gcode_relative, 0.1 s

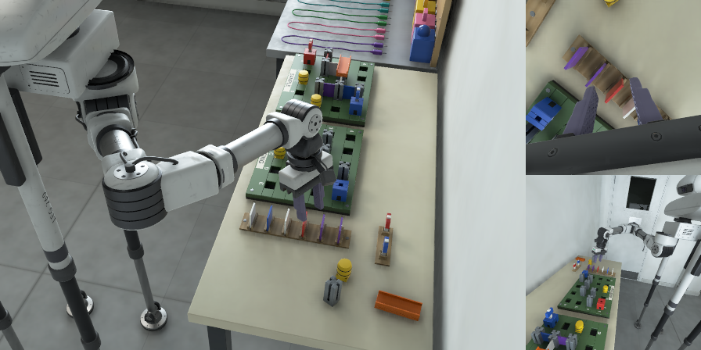R 676 -28 916, 15 -10 -98, -58 -81 -1, 41. Base. Camera 760 -872 1807, -16 71 -69, 98 22 0

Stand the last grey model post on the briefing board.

G91 G1 X9.8 Y-20.8 Z0.1 A0.6 B0.8 C0.6 S41.2
